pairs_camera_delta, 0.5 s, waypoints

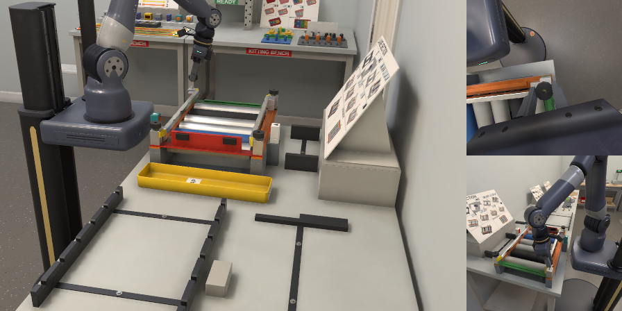R -147 -290 1812, -28 87 40, 4 -41 91, 31. Base. Camera 666, 3 -91 -42

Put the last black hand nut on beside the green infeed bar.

position x=-6 y=+4 z=+3 rotation rx=+0.1 ry=-1.9 rz=-0.4 grip=-31 | base forward=+0 left=+0 turn_left=+0.0
